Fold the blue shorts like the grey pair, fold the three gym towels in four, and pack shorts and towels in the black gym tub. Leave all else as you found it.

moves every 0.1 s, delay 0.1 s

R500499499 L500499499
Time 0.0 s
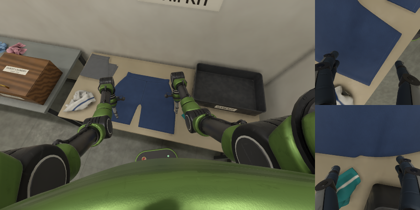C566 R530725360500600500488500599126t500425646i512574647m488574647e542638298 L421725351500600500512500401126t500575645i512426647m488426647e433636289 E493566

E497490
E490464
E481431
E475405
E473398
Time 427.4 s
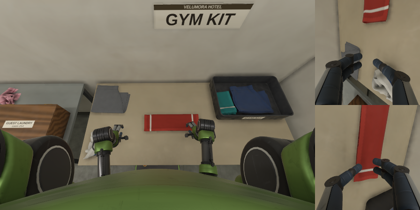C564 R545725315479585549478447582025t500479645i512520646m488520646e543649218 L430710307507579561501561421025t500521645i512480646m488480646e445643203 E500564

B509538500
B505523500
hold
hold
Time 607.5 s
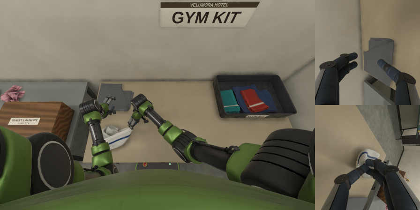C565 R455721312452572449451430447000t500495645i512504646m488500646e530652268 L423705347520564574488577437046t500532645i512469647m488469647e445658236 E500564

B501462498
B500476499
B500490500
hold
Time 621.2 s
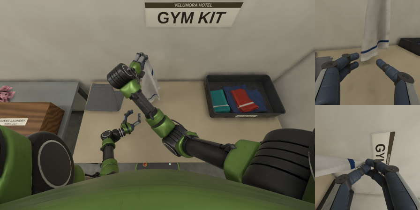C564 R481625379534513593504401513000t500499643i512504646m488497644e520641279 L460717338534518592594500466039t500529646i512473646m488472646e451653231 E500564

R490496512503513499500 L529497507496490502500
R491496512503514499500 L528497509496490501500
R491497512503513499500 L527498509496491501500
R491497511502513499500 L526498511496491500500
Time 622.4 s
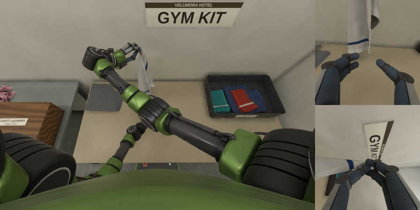C564 R472623390572504569503400503000t500499643i512504646m488496644e497615297 L484716351504530595600500496039t500529646i512473646m488472646e440653231 E500564

L504499501
hold
R501499499
hold
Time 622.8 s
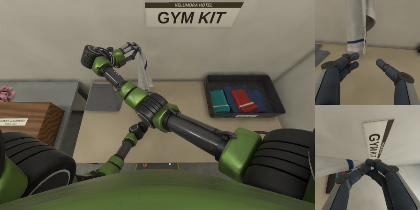C564 R472623391575503566502400502000t500499643i512504646m488496644e496612298 L486716353502531595600500498039t500529646i512473646m488472646e440653232 E500564

hold
hold
hold
hold
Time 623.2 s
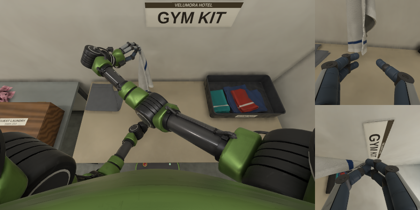C564 R472623391575503566503400502000t500499643i512504646m488496644e496611298 L486716353502531595600500498039t500529646i512473646m488472646e440653232 E500564

hold
hold
hold
hold
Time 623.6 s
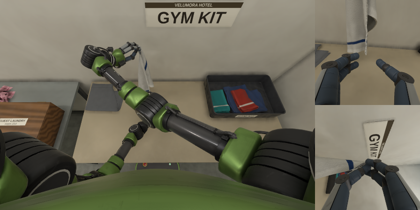C564 R472623391575503566503400502000t500499643i512504646m488496644e496611298 L486716353502531595600500498039t500529646i512473646m488472646e440653232 E500564

hold
hold
hold
hold
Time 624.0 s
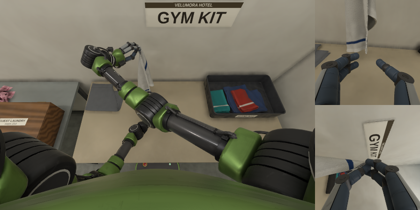C564 R472623391575503566503400502000t500499643i512504646m488496644e496611298 L486716353502531595600500498039t500529646i512473646m488472646e440653232 E500564

hold
hold
hold
hold
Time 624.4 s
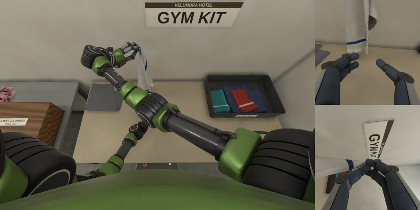C564 R472623391575503566503400502000t500499643i512504646m488496644e496611298 L486716353502531595600500498039t500529646i512473646m488472646e440653232 E500564

hold
hold
hold
hold
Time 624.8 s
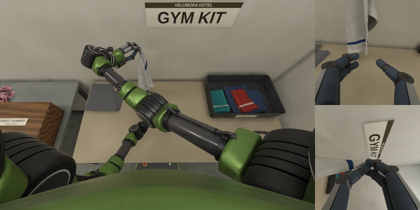C564 R472623391575503566503400502000t500499643i512504646m488496644e496611298 L486716353502531595600500498039t500529646i512473646m488472646e440653232 E500564

hold
hold
hold
hold
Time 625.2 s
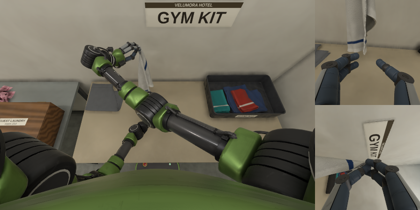C564 R472623391575503566503400502000t500499643i512504646m488496644e496611298 L486716353502531595600500498039t500529646i512473646m488472646e440653232 E500564

hold
L501500503t500498500i500501500m500501500
L501502508500501500500t500495500i500504500m500505500
L501503515
L501504519500502500500t500499500i500500501m500501500
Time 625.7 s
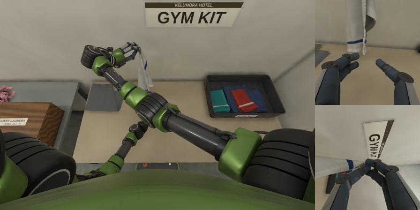C564 R472623391575503566503400502000t500499643i512504646m488496644e496611298 L486716355502531595600500498036t500527646i512474646m488474646e440653233 E500564

L501505522500502500500t500492498i500506499m500506499
L501506522499503501500t500499500i500502500m500501500
L501506522t500493498i500506499m500505499
L501505521500502500500t500503501i500499501m500499501
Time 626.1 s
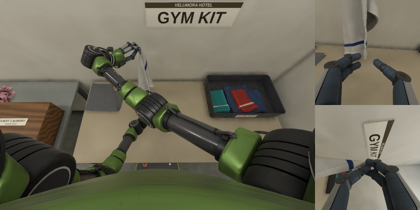C564 R472623391575503566503400502000t500499643i512504646m488496644e496611298 L486718362504531595600500495026t500521645i512478646m488478646e443654240 E500564

L501504518500502500500
L501503514
L501502509i500499500m500499500
hold
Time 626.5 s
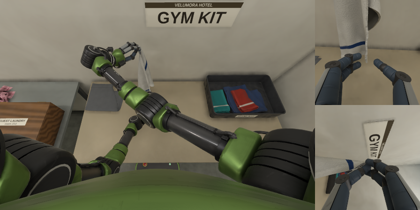C564 R472623391575503566503400502000t500499643i512504646m488496644e496611298 L486720368507531595600500493028t500523645i512478647m488478647e446654247 E500564

hold
hold
hold
hold
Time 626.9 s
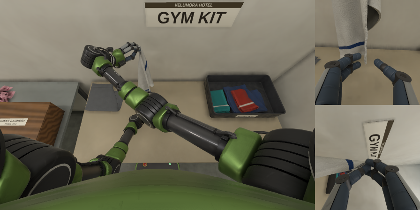C564 R472623391575503566503400502000t500499643i512504646m488496644e495611298 L486720370507531595600500493029t500524646i512477647m488478647e446654249 E500564

hold
L502499499
hold
hold
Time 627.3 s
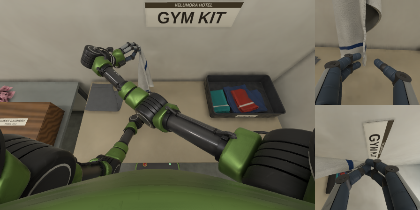C564 R472623391575503566503400502000t500499643i512504646m488496644e496611298 L486720370507531595600500493029t500524646i512477647m488477647e446654249 E500564

hold
hold
hold
hold
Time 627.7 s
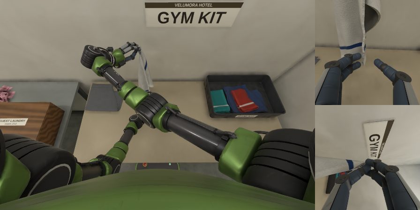C564 R472623391575503566503400502000t500499643i512504646m488496644e495611298 L486720370507531595600500493029t500524646i512477647m488477647e446654249 E500564

hold
hold
hold
hold
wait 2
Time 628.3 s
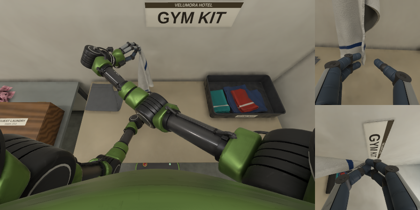C564 R472623391575503566503400502000t500499643i512504646m488496644e496611298 L486720370507531595600500493029t500524646i512477647m488477647e446654249 E500564

hold
hold
hold
hold
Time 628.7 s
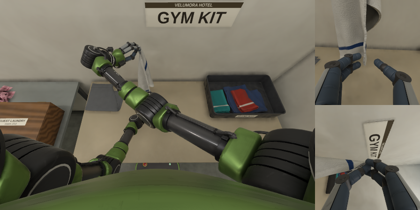C564 R472623391575503566503400502000t500499643i512504646m488496644e496611298 L486720370507531595600500493029t500524646i512477647m488477647e446654249 E500564

hold
hold
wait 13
L500500500
L499500502500501500500
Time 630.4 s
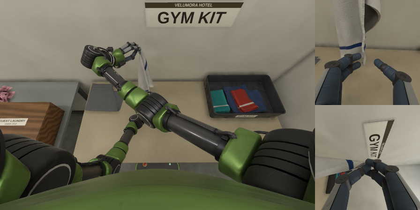C564 R472623391575503566503400502000t500499643i512504646m488496644e496611298 L486720370507531595600500493029t500524646i512477647m488477647e446654249 E500564

L498500505
L498500507501502500500
L498500508
L499501508
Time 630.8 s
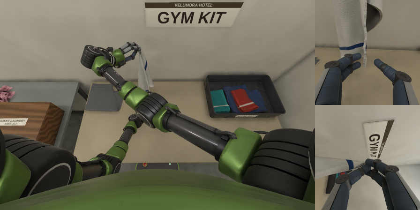C564 R472623391575503566503400502000t500499643i512504646m488496644e496611298 L485720371508531595600500492029t500524646i512477647m488477647e446654251 E500564

L500500508
L501501508
L501500507
L502500506
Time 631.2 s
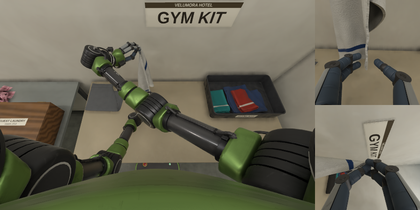C564 R472623391575503566503400502000t500499643i512504646m488496644e496611298 L485721374509531595600500491029t500524646i512477647m488477647e447654254 E500564

hold
hold
hold
hold
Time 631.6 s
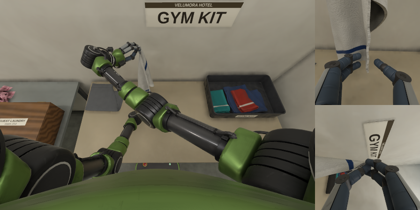C564 R472623391575503566503400502000t500499643i512504646m488496644e495611298 L485721376509531595600500491029t500524646i512477647m488477647e447653256 E500564

Lt500495500i500505500m500505500
hold
Lt500495500i500505500m500505500
Lt500495500i500505500m500505500
Lt500495500i500505500m500505500
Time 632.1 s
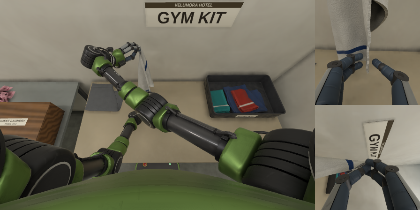C564 R472623391575503566503400502000t500499643i512504646m488496644e496611298 L485721376509531595600500491020t500519646i512482647m488482647e448653256 E500564

Lt500495500i500505500m500505500
Lt500495500i500506500m500505500
Lt500495500i500506500m500505500
Lt500495500i500506500m500505500
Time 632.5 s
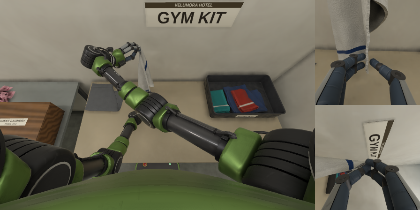C564 R472623391575503566503400502000t500499643i512504646m488496644e496611298 L485721376509531595600500491008t500513646i512488647m488488647e448653256 E500564

Lt500495500i500506500m500505500
Lt500495500i500506500m500505500
Lt500494500i500506500m500506500
Lt500494499i500507499m500506499
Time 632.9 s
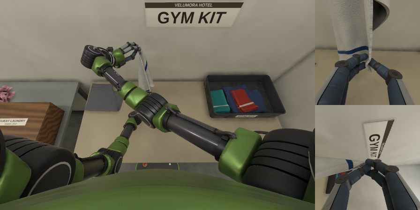C564 R472623391575503566503400502000t500499643i512504646m488496644e496611298 L485721376509531595600500491000t500509646i512493648m488492647e448653256 E500564

Lt500498499m500507499
Lt500490496i500510496m500508497
Lt500478488i500518490m500517491
Lt500467479i500526484m500525485
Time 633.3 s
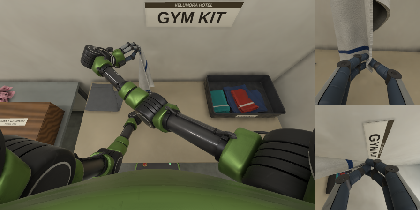C564 R472623391575503566503400502000t500499643i512504646m488496644e496611298 L485721376509531595600500491000t500509647i512495648m488494648e448653256 E500564

Lt500466477i500528483m500527484
Lm500526485
hold
hold
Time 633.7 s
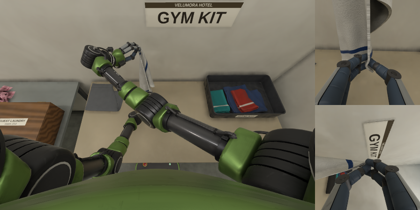C564 R472623391575503566503400502000t500499643i512504646m488496644e496611298 L485721376509531595600500491000t500507646i512496647m488495647e448653256 E500564

hold
hold
hold
hold
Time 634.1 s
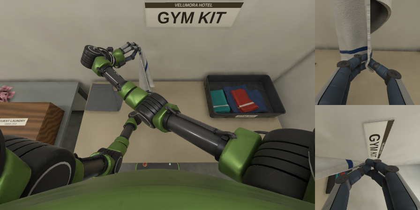C564 R472623391575503566503400502000t500499643i512504646m488496644e496611298 L485721376509531595600500491000t500507646i512496647m488495647e448653256 E500564

hold
hold
hold
hold
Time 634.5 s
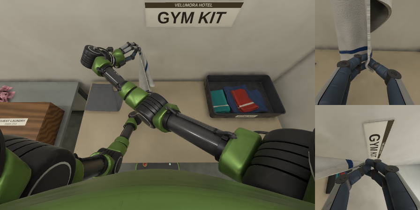C564 R472623391575503566503400502000t500499643i512504646m488496644e496611298 L485721376509531595600500491000t500507646i512496647m488495647e448653256 E500564

hold
hold
R505498497 L500499497500501501500
R508498495499498501500 L499498495500501503500
R513497492499497501500 L497497493500502505500
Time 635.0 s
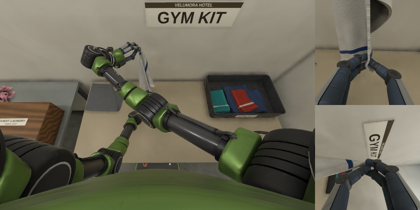C564 R472623391575503566503400502000t500499643i512504646m488496644e496612298 L485721376509531595600500491000t500507646i512496647m488495647e447653256 E500564

R517497489498496501500 L496496491500503506500
R521497487498495501500 L495495489500504507500
R524498486497495502500 L495494487499504509500
R527498484497494502500 L493493486499505511500
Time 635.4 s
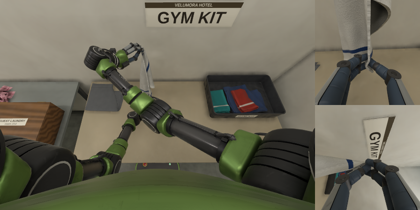C564 R477622388572506569504400505000t500499643i512504646m488496644e501620294 L484720373510532594599506488000t500507646i512496647m488495647e446654252 E500564

R531498483496493502500 L492492484499505512500
R535498480496491502500 L490491483500506513500
R538498479495491502500 L488489482500506515500
R539498477495491502500 L487488481500507515500
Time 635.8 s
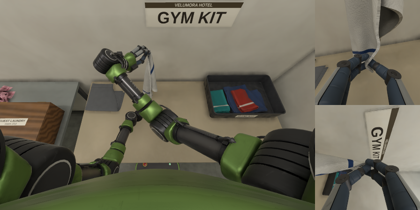C564 R486622383566511575506401510000t500499643i512504646m488496644e509631289 L481718369511534593596519481000t500507646i512496647m488496647e445654245 E500564

R540499478495491502500 L486487481499506515500
R540502478495491502500 L485487482499506514500
R541505479496492503500 L484486483499506514500
R541508479496492502500 L483486483499506513500
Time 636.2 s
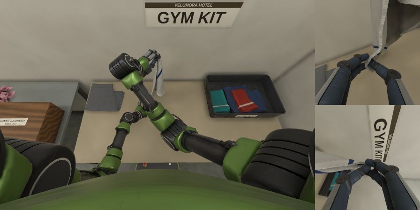C564 R497622377557517580507402516000t500500643i512504646m488496644e520640282 L476714363512537592591534475000t500507646i512496647m488496647e444654236 E500564

R541511479496492502500 L482484484499506513500
R540514478495492502500 L482484484500505513500
R540516478496492502500 L483483484500505513500
R539517479496493502500 L484483484500505513500
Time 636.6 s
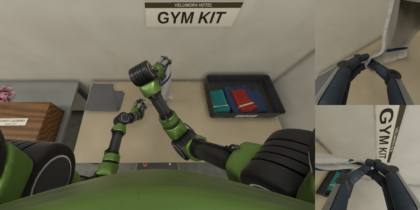C564 R512626370547524585507403523000t500500643i512504646m488496644e532647274 L470709357513540591581548467000t500507646i512496647m488496647e444653229 E500564

R537518479496492502500 L486482484499506513500
R534519478495493502500 L487482485499506513500
R533520478495492502500 L489481485499506513500
R532522478496493502500 L490480485500505512500m500525485
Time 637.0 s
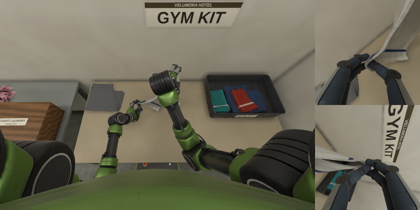C564 R525632363538529588507405529000t500500643i512504646m488496644e544652263 L464703352513543589570560461000t500506646i512496647m488496647e445652224 E500564

R531524477496493503500 L491480484500505512500
R530526477496493503500 L492480484500505512500
R528527476496492502500 L492479485499505513500
R527529477496492502500 L493479485499505513500
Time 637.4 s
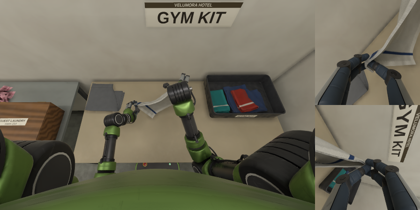C564 R535641356529535589507406535000t500500643i512504646m488496644e553654250 L461697347512545588559569457000t500506645i512496647m488496647e445650219 E500564

R526530476496492502500 L494479485499505512500
R525530476495492502500 L496481484499506512500
R524530475495492502500 L497482483500506512500
R522530475495492502500 L499483483500506513500
